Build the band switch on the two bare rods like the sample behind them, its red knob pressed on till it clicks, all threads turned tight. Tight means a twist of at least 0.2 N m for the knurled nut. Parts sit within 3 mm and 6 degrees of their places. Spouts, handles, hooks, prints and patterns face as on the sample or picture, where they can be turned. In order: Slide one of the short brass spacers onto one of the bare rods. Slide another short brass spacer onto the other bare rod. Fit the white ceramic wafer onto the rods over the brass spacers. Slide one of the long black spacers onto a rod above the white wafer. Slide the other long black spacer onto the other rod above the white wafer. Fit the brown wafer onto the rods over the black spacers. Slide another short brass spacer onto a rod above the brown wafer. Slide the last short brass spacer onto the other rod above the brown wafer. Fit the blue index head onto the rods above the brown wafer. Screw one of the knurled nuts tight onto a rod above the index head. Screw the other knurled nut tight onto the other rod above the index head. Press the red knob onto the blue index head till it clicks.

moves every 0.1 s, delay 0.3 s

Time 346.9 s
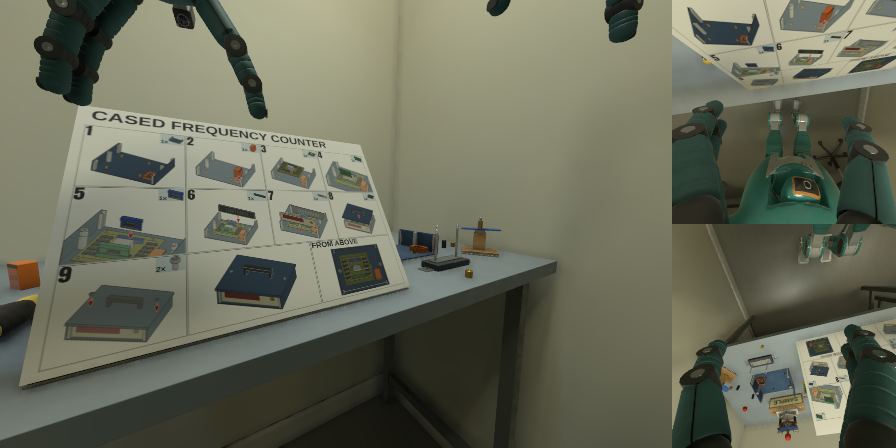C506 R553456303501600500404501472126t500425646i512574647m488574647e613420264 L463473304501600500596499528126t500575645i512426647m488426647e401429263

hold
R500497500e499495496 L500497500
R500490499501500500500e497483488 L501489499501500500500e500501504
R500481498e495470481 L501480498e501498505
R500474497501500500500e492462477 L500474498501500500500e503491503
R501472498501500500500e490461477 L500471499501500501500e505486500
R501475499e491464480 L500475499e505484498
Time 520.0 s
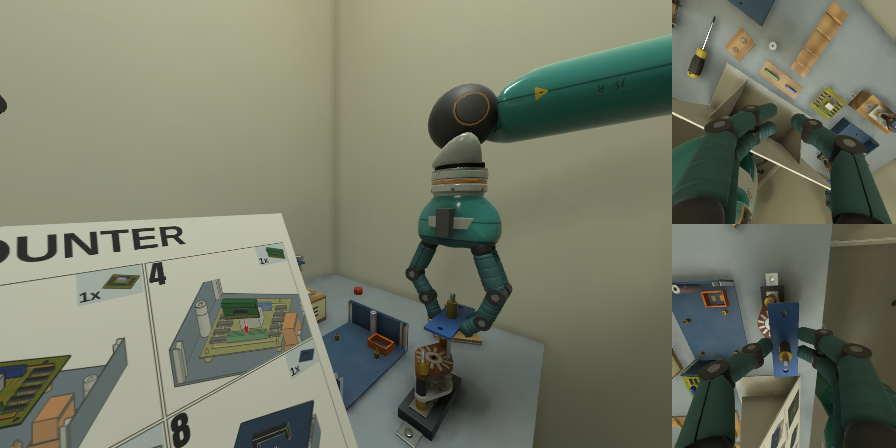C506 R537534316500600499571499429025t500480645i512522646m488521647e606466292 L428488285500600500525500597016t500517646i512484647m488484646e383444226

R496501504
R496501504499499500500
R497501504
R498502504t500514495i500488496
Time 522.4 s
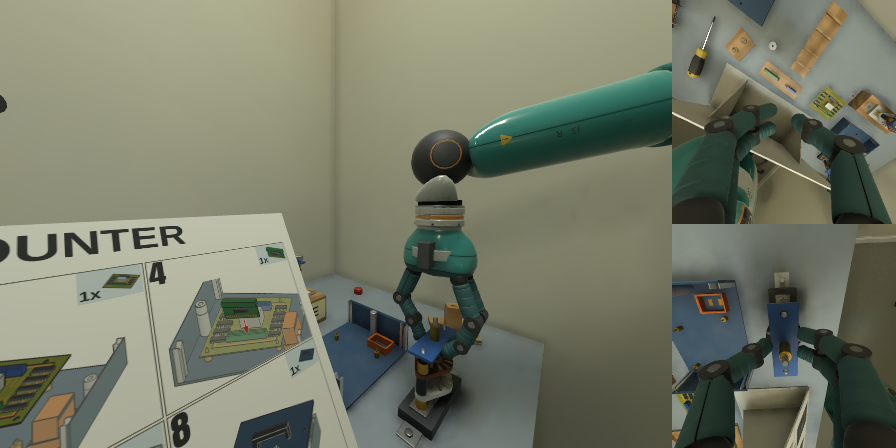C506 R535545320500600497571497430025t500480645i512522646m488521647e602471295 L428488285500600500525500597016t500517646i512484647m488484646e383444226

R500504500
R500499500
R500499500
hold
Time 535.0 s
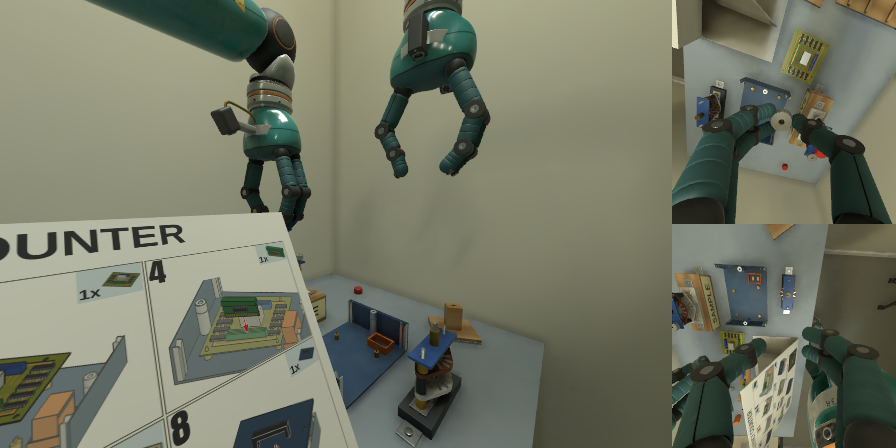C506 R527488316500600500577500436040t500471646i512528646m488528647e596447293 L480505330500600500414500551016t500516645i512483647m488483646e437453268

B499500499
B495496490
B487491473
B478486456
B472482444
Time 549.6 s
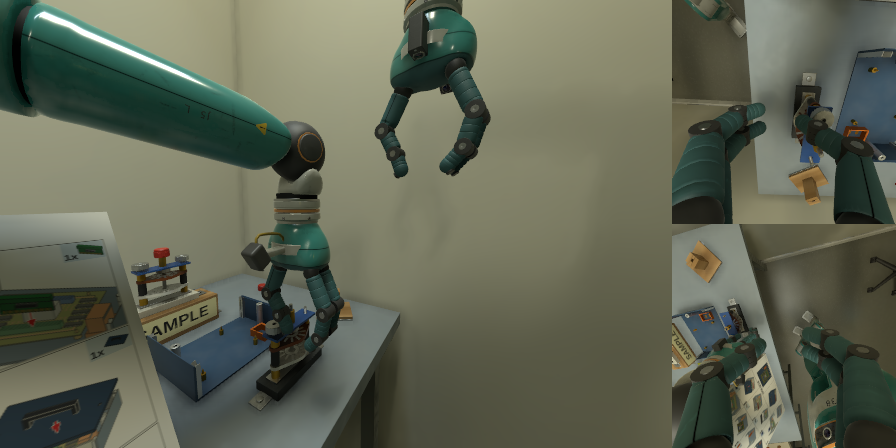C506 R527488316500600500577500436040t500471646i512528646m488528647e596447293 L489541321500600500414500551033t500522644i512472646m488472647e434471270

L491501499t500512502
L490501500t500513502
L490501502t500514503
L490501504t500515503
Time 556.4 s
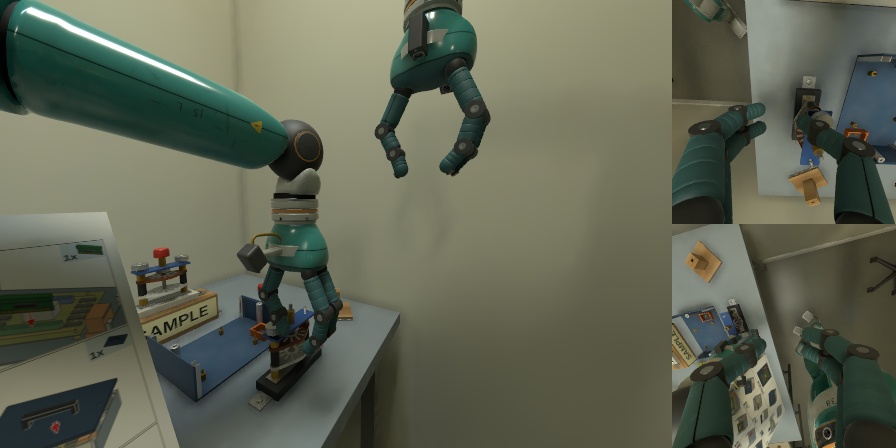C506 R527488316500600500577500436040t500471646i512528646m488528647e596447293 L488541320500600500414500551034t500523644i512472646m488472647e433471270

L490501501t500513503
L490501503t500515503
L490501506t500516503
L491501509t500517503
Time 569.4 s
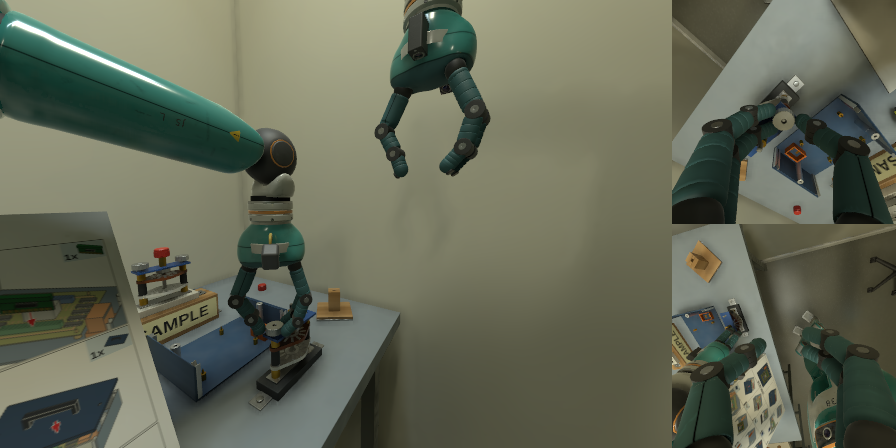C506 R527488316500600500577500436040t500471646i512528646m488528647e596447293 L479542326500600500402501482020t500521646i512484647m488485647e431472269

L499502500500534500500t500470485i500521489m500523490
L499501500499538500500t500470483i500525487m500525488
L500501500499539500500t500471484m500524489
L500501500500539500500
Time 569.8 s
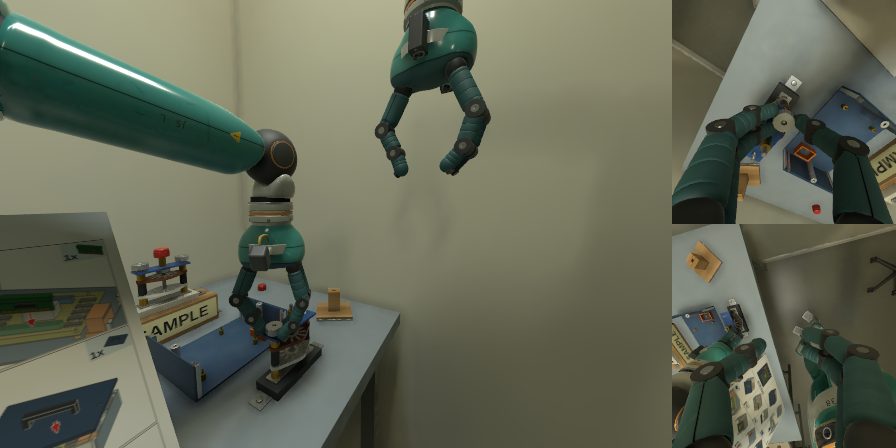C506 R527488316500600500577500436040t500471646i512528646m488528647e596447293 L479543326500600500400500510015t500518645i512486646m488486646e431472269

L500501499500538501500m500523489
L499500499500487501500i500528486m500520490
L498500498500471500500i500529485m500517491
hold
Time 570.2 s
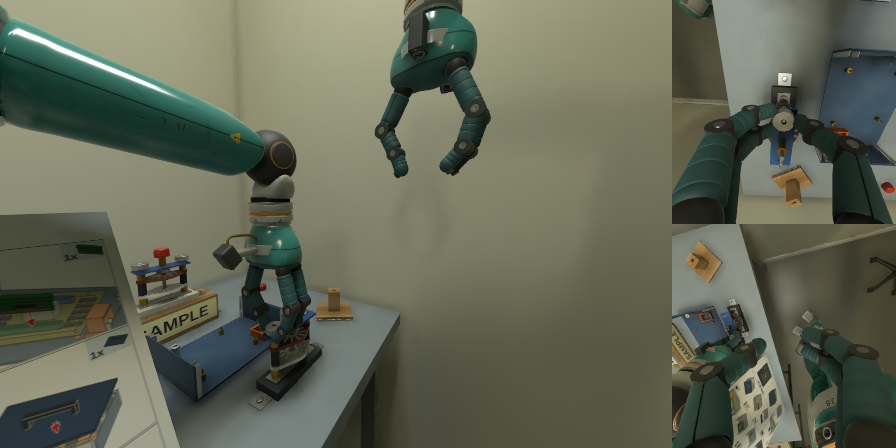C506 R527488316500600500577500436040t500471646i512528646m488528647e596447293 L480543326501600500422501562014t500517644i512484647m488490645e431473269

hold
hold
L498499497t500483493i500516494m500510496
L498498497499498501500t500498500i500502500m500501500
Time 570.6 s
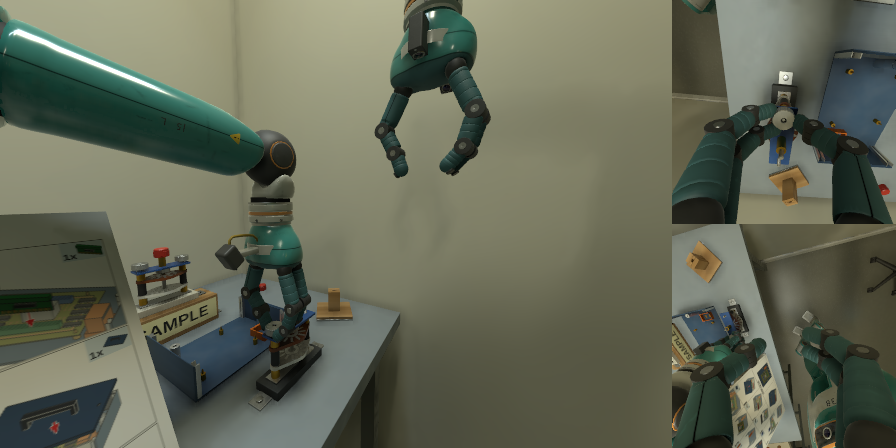C506 R527488316500600500577500436040t500471646i512528646m488528647e596447293 L479543327501600500412501547013t500517644i512484647m488490645e431473269

L498497497499497501500t500501500i500499500m500499500
L498498497500497500500t500503500i500497500m500498500
L498499497500495500500m500499499
L498500498500491500500
L499500498500482501500
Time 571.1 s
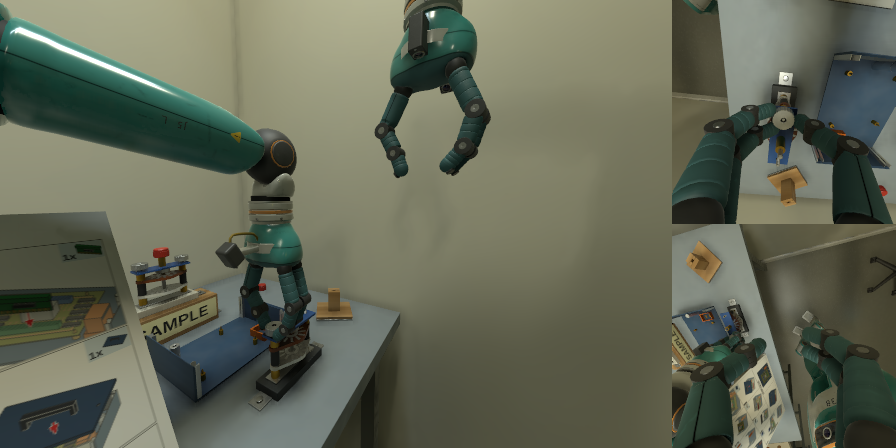C506 R527488316500600500577500436040t500471646i512528646m488528647e596447293 L479542326501600500411501545018t500520645i512483647m488486646e431473269

L499500498500471501500m500503499
L499500499500460500500t500498500m500504499
L499500499500457500500t500497500m500505498
L498499500500471500500m500506498
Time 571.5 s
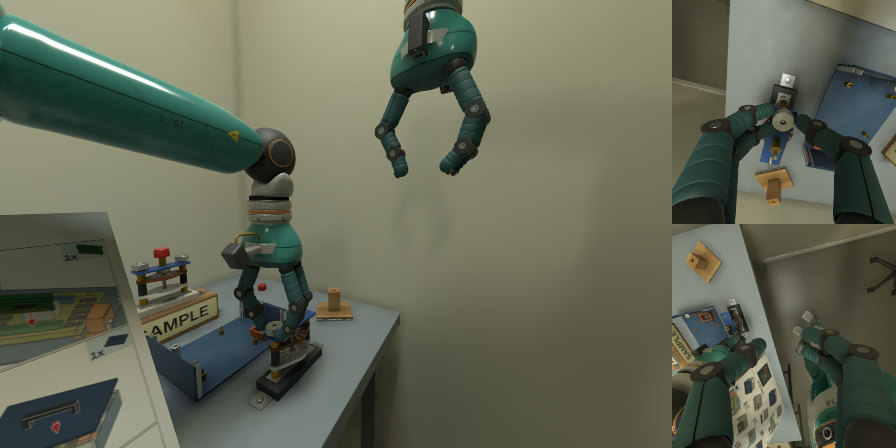C506 R527488316500600500577500436040t500471646i512528646m488528647e596447293 L479542326500600500402500521021t500520644i512481647m488484646e430472269

L498499501500488500500m500507497
L498500501t500498499m500509497
L499500500t500498499
Lt500502501i500505500m500502500
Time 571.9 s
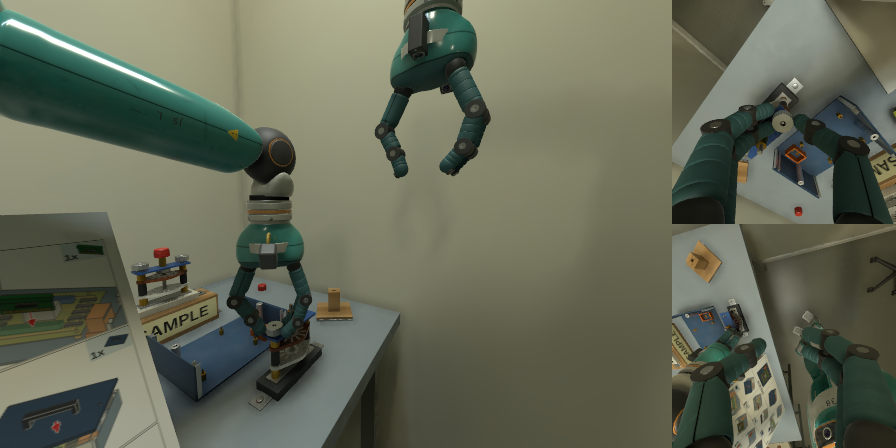C506 R527488316500600500577500436040t500471646i512528646m488528647e596447293 L479542326501600500402501480020t500519645i512481647m488483646e430472269

L499500501m500499500
L499500502500500500500i500506499
L499501502500502500500i500501499
L499501502500504500500t500488496i500510496m500510497
L499500501500507500500t500476489i500519492m500519493
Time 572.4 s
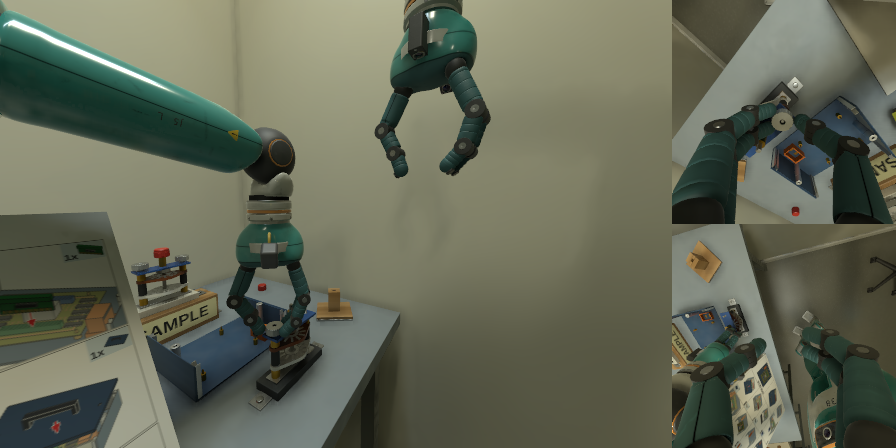C506 R527488316500600500577500436040t500471646i512528646m488528647e596447293 L479542326501600500402501480020t500520645i512484647m488482646e431472269

L499500501500513500500t500469483i500526487m500525489
L499499501501524500500t500473486i500524489m500521491
L500499501501533500500t500480490i500521491m500516494
L500499500500537500500t500477488i500524489m500517493
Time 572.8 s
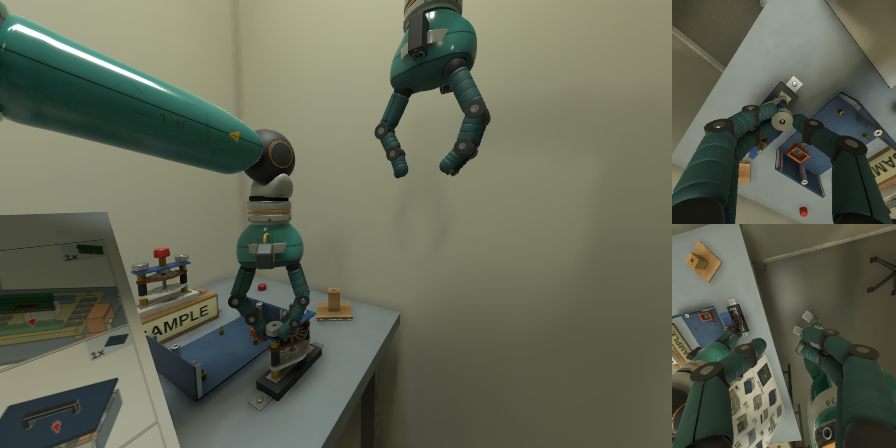C506 R527488316500600500577500436040t500471646i512528646m488528647e596447293 L479542326501600499400501492014t500516644i512485646m488486645e431472269

L500500500499537500500t500474486i500527487m500518492
L499500498499529501500t500473485i500530485
L498499497500519501500t500472485i500533484
L498500497500514500500i500534483m500510495
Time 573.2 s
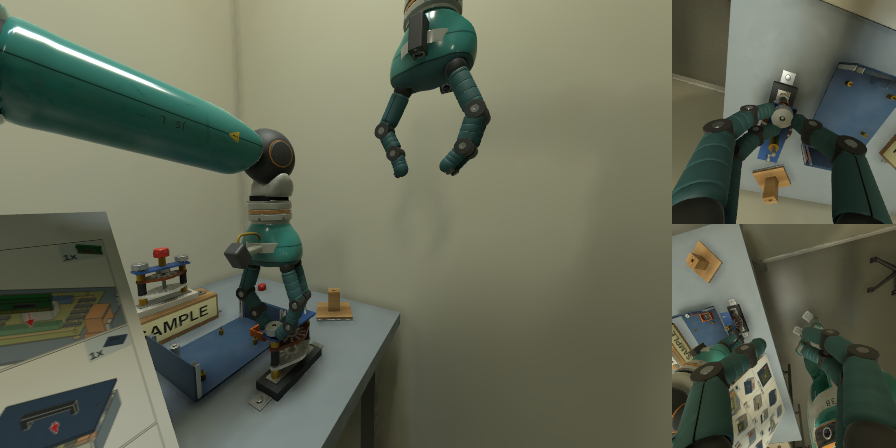C506 R527488316500600500577500436040t500471646i512528646m488528647e596447293 L479542327501600500409501542011t500515644i512482647m488492644e431473269

L497500497500513500500i500535482m500506497
L498500497500513501500i500536482m500502500
L498500496499515501500
L498500496499524501500
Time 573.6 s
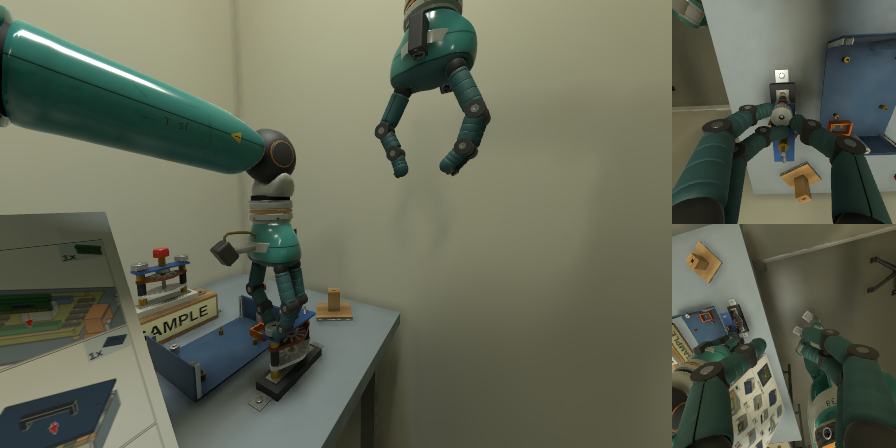C506 R527488316500600500577500436040t500471646i512528646m488528647e596447293 L479542327502600500422501563007t500514643i512481647m488499641e431473269

L498501496500534501500i500537480m500499500
L497500496500538501500
L496500497499537501500i500539479m500496501
L499500499500500500500
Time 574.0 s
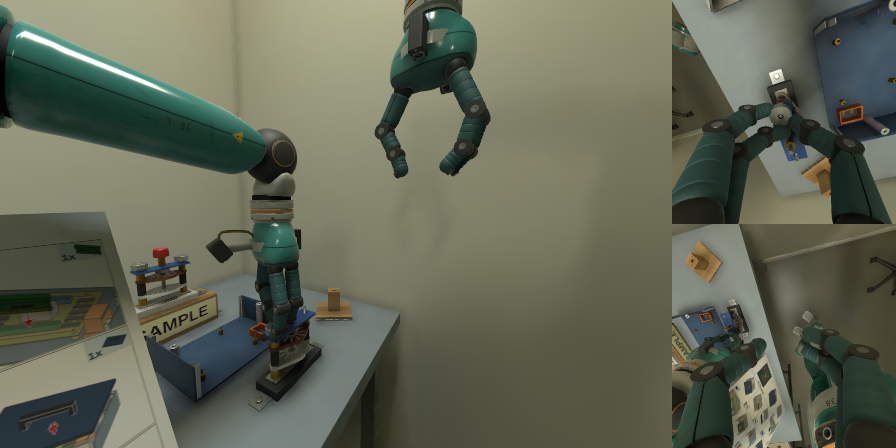C506 R527488316500600500577500436040t500471646i512528646m488528647e596447293 L480542327501600500449500586005t500513643i512480648m488501641e432473269

Li500540478m500493503
hold
hold
hold
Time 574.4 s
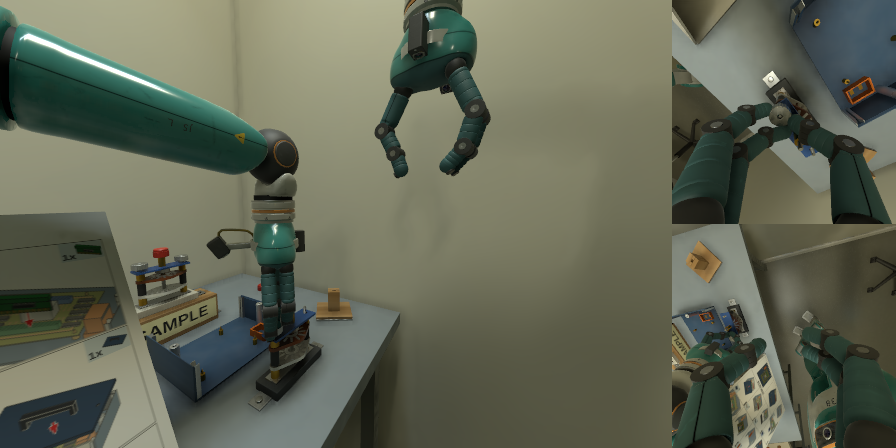C506 R527488316500600500577500436040t500471646i512528646m488528647e596447293 L480542328501600501461500592005t500512643i512480648m488501641e432474270

L499500499500501500500
L499500499500504500500i500541477m500494504
L499500499500508500500
hold
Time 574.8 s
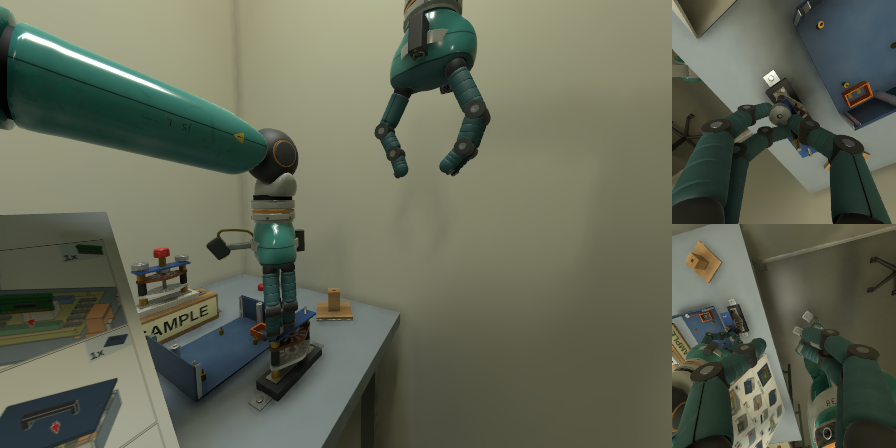C506 R527488316500600500577500436040t500471646i512528646m488528647e596447293 L480542328501600501462500592005t500512643i512480648m488501641e432474270

Lt500476486i500541477m500492504
hold
hold
L499500499t500487494i500523491m500496502
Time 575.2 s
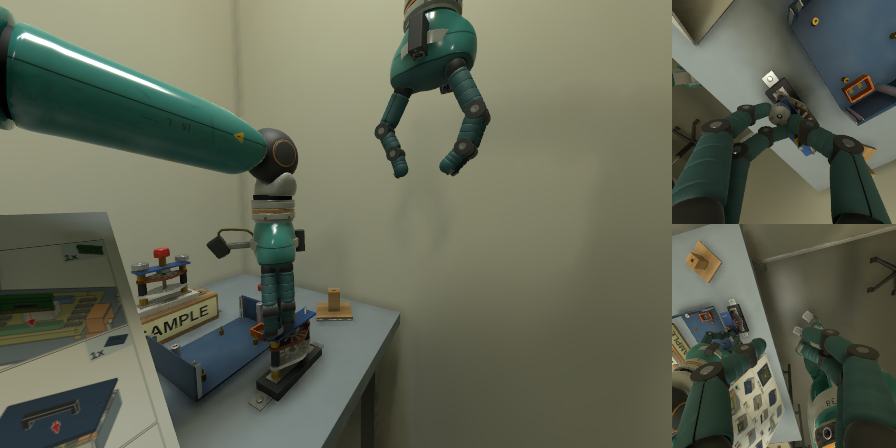C506 R527488316500600500577500436040t500471646i512528646m488528647e596447293 L480542328502600501468500595006t500513643i512478648m488501641e432474270

Lt500501500i500501500m500501500
L499499499t500502500i500499500m500498500
L499498498t500503500i500498500m500497500
L499498499t500503500i500497500m500495501
L499496499t500506501i500496499m500485503
L499491498t500506501i500498498m500477504
L499486498t500505501i500501498m500473505
L500485499t500503501i500504499
L501486500t500502501m500494502
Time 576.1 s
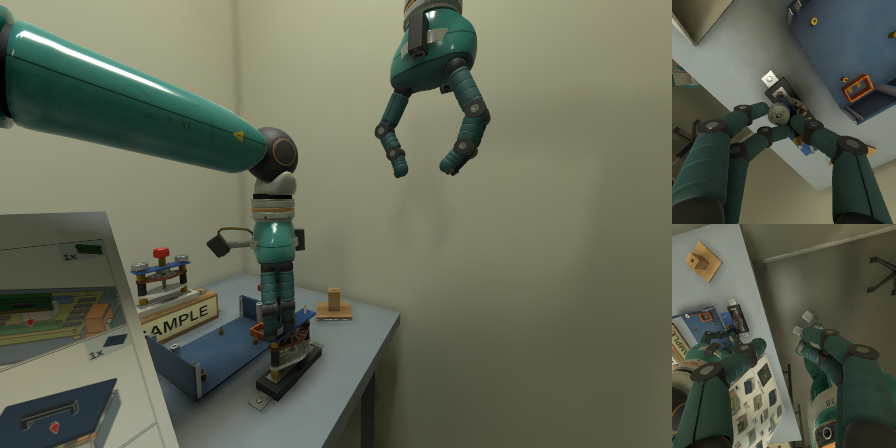C506 R527488316500600500577500436040t500471646i512528646m488528647e596447293 L480541328502600501469500595016t500518644i512474648m488496642e432473269

L501491500m500502501
hold
Li500501500
hold
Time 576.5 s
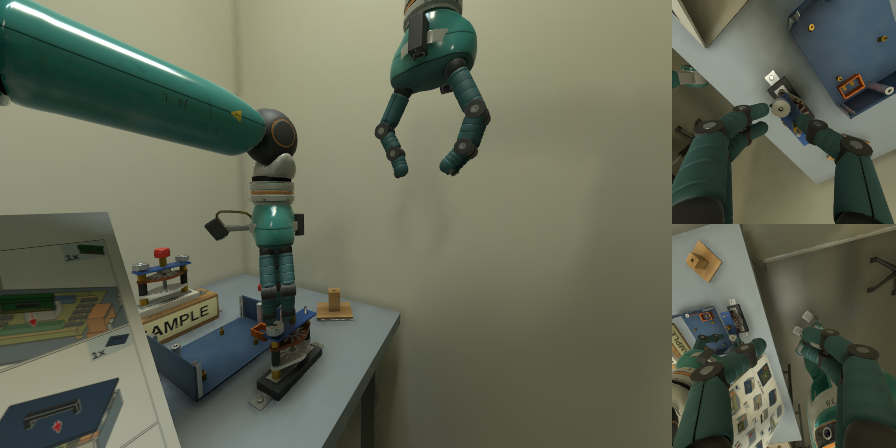C506 R527488316500600500577500436040t500471646i512528646m488528647e596447293 L480535327501600501468500595029t500522645i512477647m488474646e431470269

L500499500t500505500i500496500m500496500
L500492500500501500500t500506500i500495500m500495500
L500482500500502500500
L500469500500503500500
L499459500500503500500
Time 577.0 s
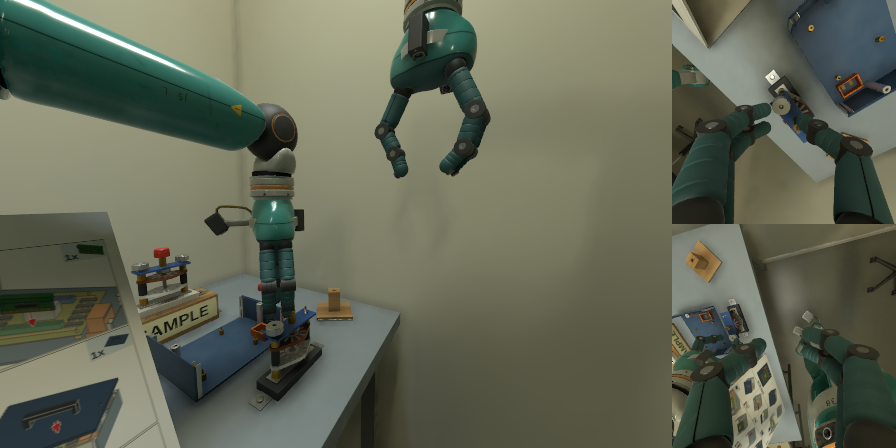C506 R527488316500600500577500436040t500471646i512528646m488528647e596447293 L480534327501600501469500595031t500524645i512477647m488476647e431469269

L500450500500504500500
L500447500500506500500
L496446498499507500500
L490449494499507501500
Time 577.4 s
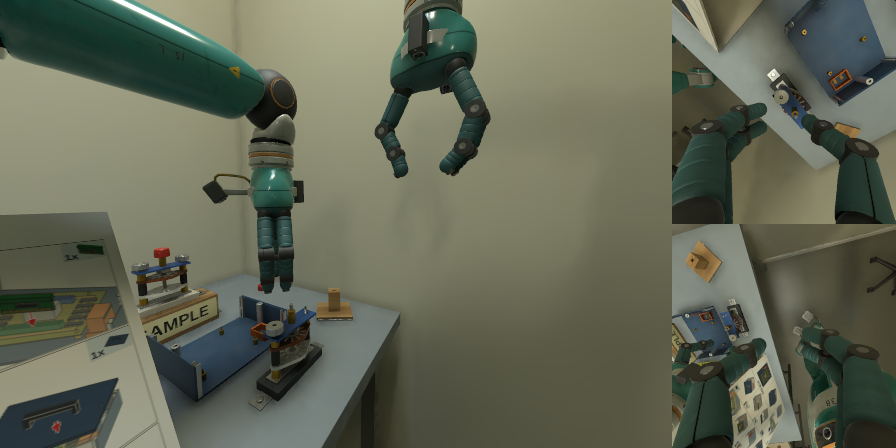C506 R527488316500600500577500436040t500471646i512528646m488528647e596447293 L480519327502600501473499596038t500528645i512473647m488473647e432460268

L479456488500508501500
L468466482500510500500
L458479477499510500500
L454490474499509500500
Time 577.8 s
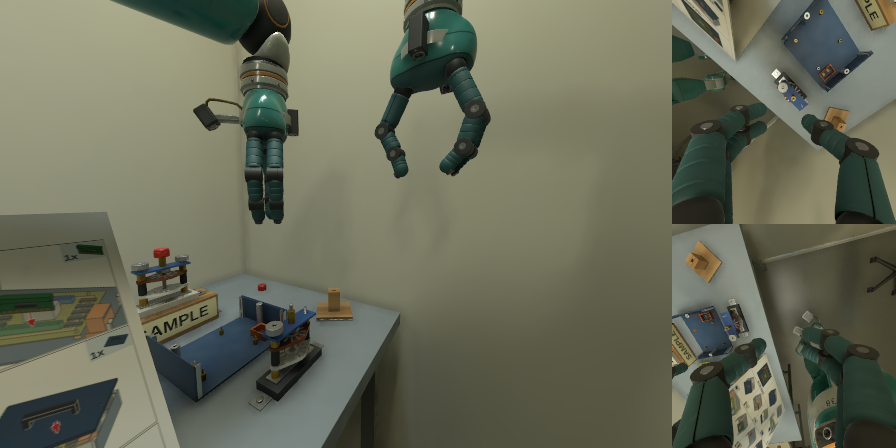C506 R527488316500600500577500436040t500471646i512528646m488528647e596447293 L477496325501600501483500599038t500528645i512473647m488473647e430449265

L453497473499509500500
L453499473500509500500
L453500473500509500500
L453500473499509500500
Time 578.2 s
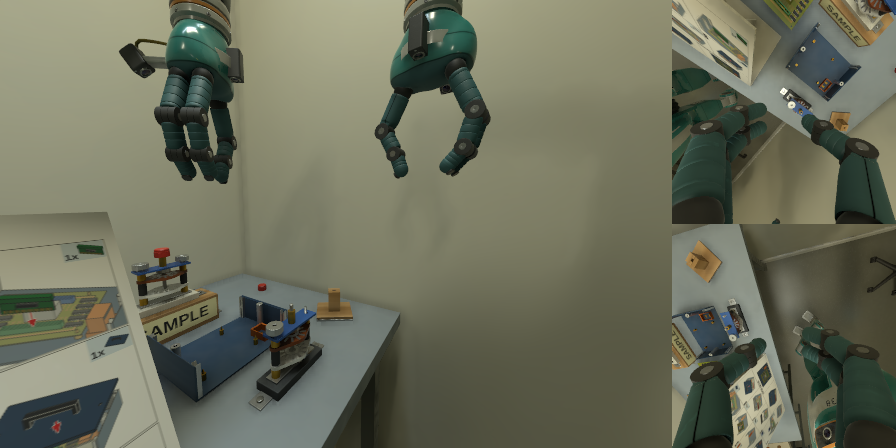C506 R527488316500600500577500436040t500471646i512528646m488528647e596447293 L459488315501600500498500600038t500528645i512473647m488473647e410447256

L453500473499509500500
L453500473499509500500
L453500473499509500500
L453500473499510500500
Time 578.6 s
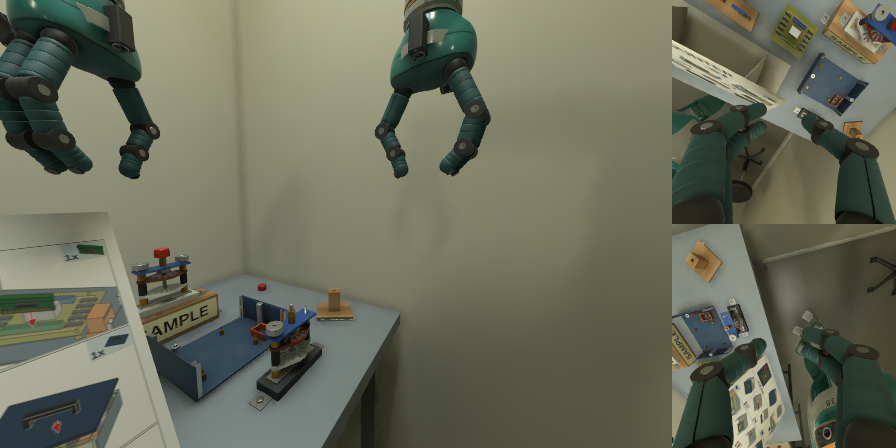C506 R527488316500600500577500436040t500471646i512528646m488528647e596447293 L438488304501600501512499599038t500528645i512473647m488473647e392448242

L453500473500510500500
L453500473500509501500
L453500473499509501500e484500462
L453500474499510500500e487499462
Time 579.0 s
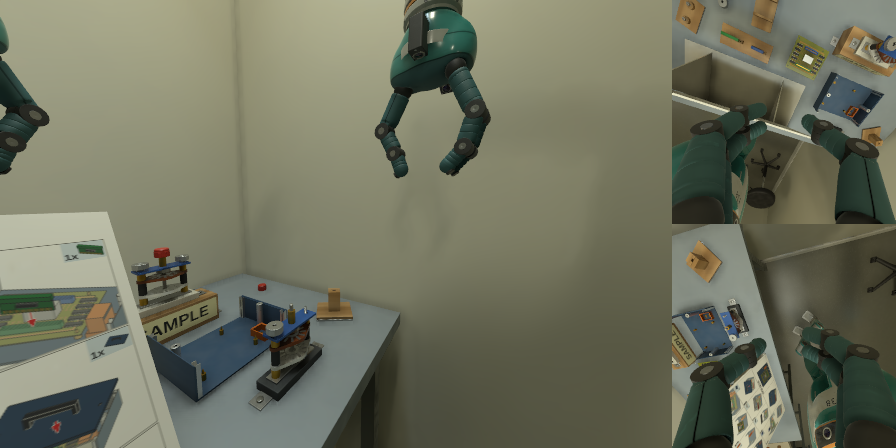C506 R527488316500600500577500436040t500471646i512528646m488528647e596447293 L417488292501600500526499596038t500528645i512473647m488473647e380450226

L453500474499510500500
L453501473500509500500
L453502473500509500500
L453505473500510501500
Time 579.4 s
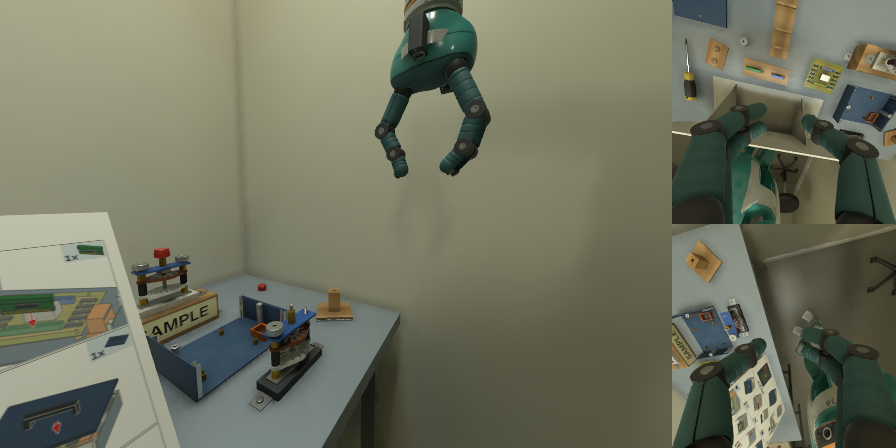C506 R527488316500600500577500436040t500471646i512528646m488528647e596447293 L396488280501600500540500592038t500528645i512473647m488473647e374451210

L457515475500511501500
L463527479500512500500
L474539485499511500500
L484548491500510500500
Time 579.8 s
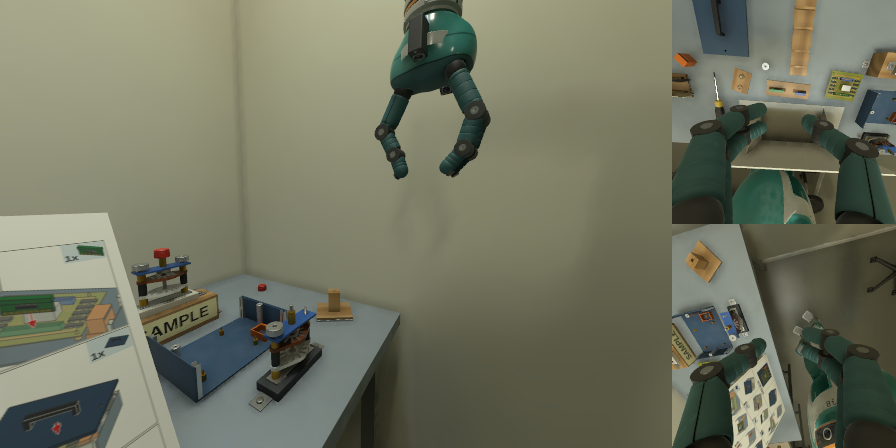C506 R527488316500600500577500436040t500471646i512528646m488528647e596447293 L375490269500600500553499585038t500528645i512473647m488473647e371452195

L493553496500509501500
L499554498500507501500
L501554500500507500500
L500554500500507500500e498508504
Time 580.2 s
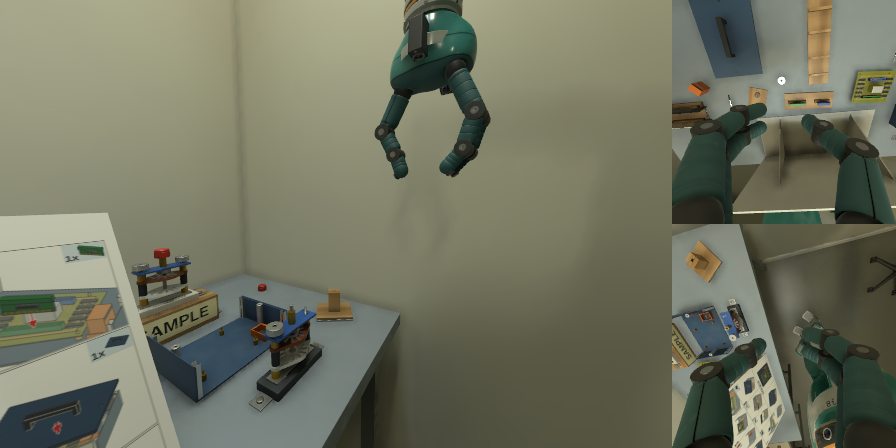C506 R527488316500600500577500436040t500471646i512528646m488528647e596447293 L365508263501600500566500575038t500528645i512473647m488473647e370455189

L500555500501506500500e498509506
L500553500501505500500e497515506
L501551499500505500500e497517509
L500544500500504500500
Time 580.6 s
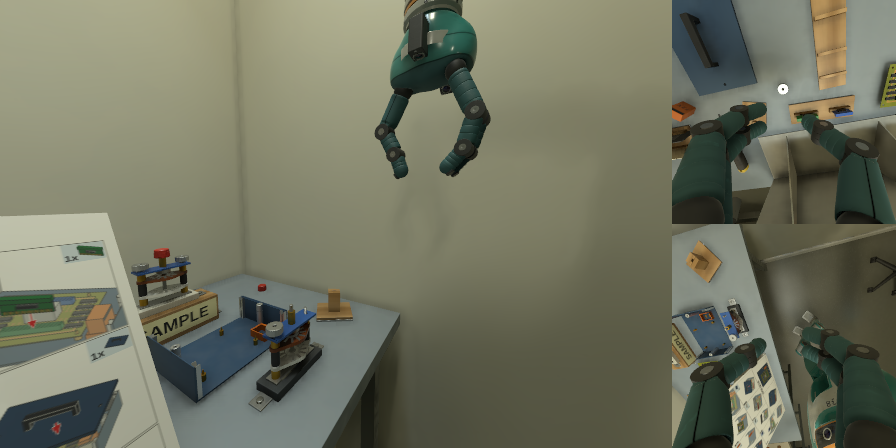C506 R527488316500600500577500436040t500471646i512528646m488528647e596447293 L365532263500600499573500568038t500528645i512473647m488473647e369460190

L500534500
L500522499
L500510500
hold
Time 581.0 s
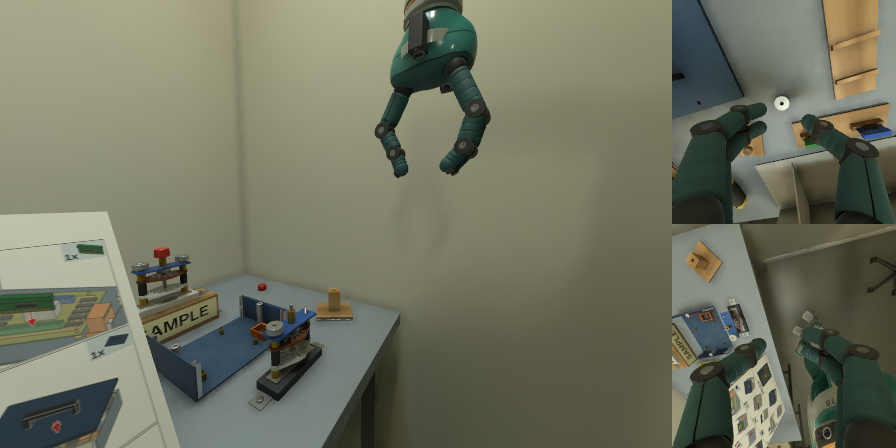C506 R527488316500600500577500436040t500471646i512528646m488528647e596447293 L365553263500600499577500563038t500528645i512473647m488473647e368467194

hold
hold
hold
hold
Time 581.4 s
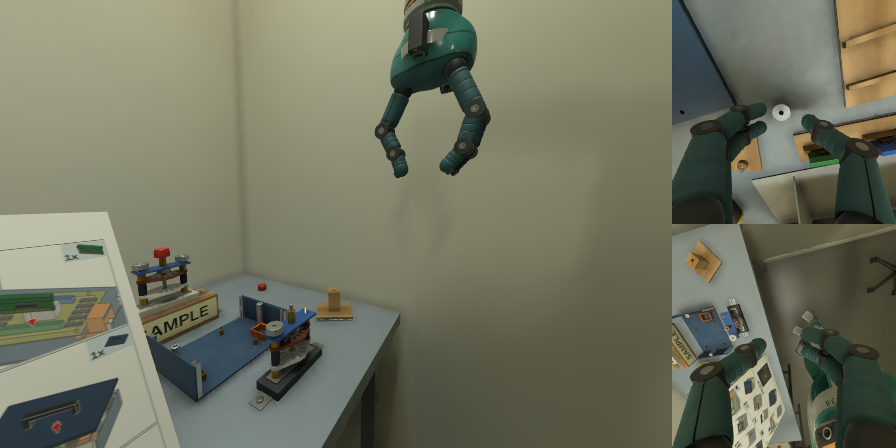C506 R527488316500600500577500436040t500471646i512528646m488528647e596447293 L365557263500600500577500563038t500528645i512473647m488473647e368468195

hold
L500501500
L499503499
L499505498500501500500
L500506498
L500506499
L500506500
L500506500
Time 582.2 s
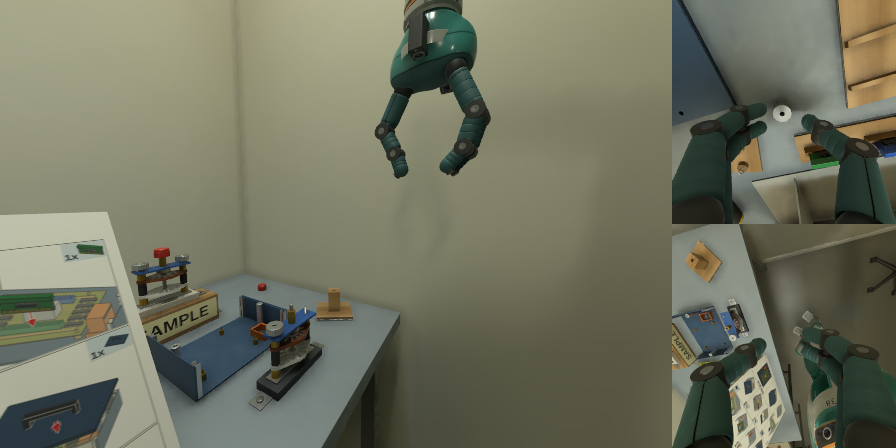C506 R527488316500600500577500436040t500471646i512528646m488528647e596447293 L365558263500600500578500563038t500528645i512473647m488473647e368468195

L500506500
L499505500
L499505500
L500505500
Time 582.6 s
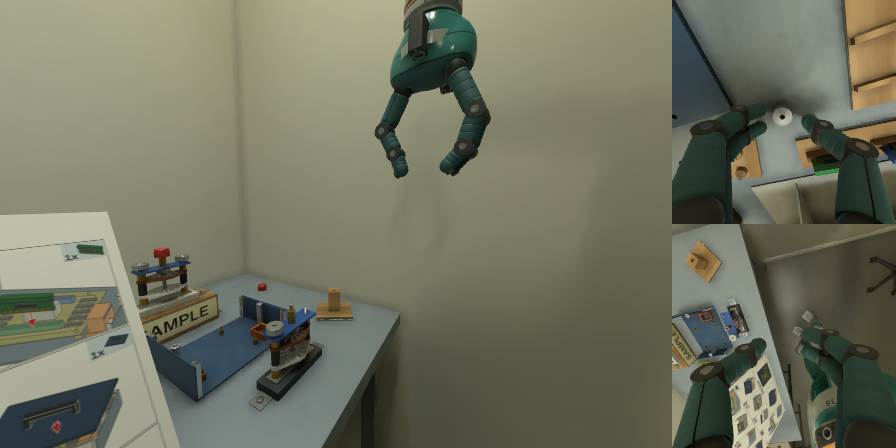C506 R527488316500600500577500436040t500471646i512528646m488528647e596447293 L365561263500600500578500563038t500528645i512473647m488473647e368469196

L500506500
L500506500
L500500500
hold
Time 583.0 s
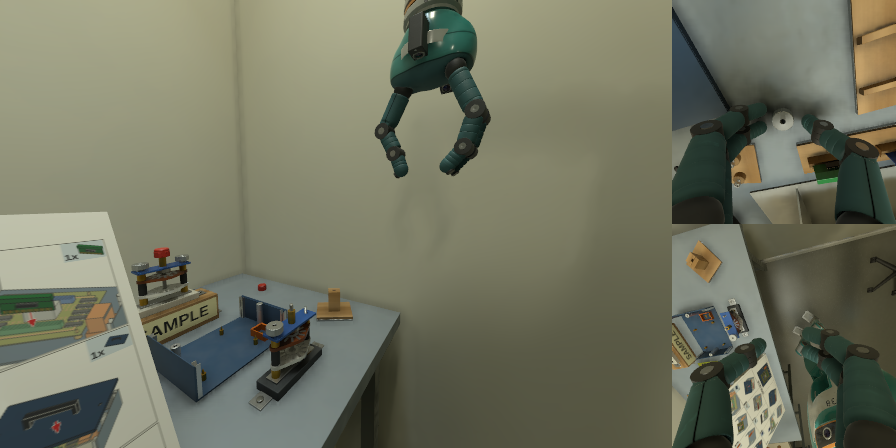C506 R527488316500600500577500436040t500471646i512528646m488528647e596447293 L365563263500600500578500563038t500528645i512473646m488473647e368470196

Lt500500501
hold
hold
hold
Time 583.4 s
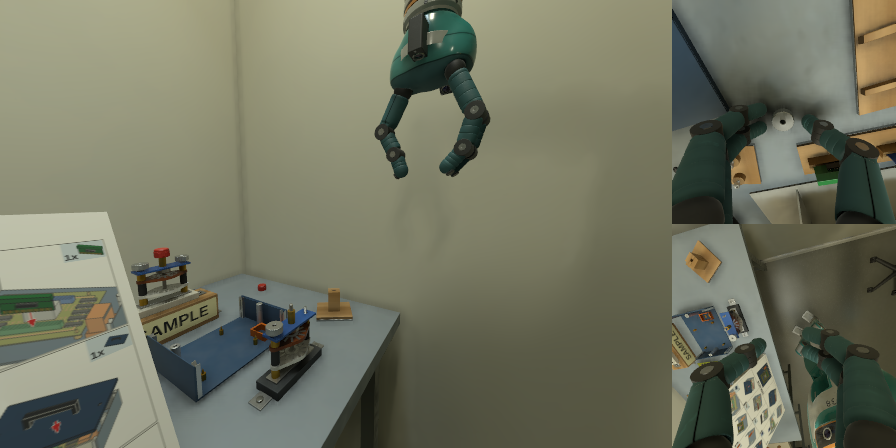C506 R527488316500600500577500436040t500471646i512528646m488528647e596447293 L365563263500600500578500563039t500528645i512473646m488473647e368470196

Lt500495500i500505500m500505500
hold
Lt500494500i500505500m500505500
Lt500494500i500505500m500505500
